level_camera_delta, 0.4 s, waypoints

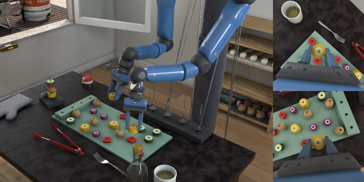R -95 887 1557, -35 88 -30, -65 0 76, 44. L 8 869 1250, -7 88 -46, -99 -1 14, 43. Base. Camera 993, 1 48 88, 100 -2 0

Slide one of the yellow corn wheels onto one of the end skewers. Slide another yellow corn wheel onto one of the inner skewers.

R580412494500500500497 L607422580500514499496 B500500500
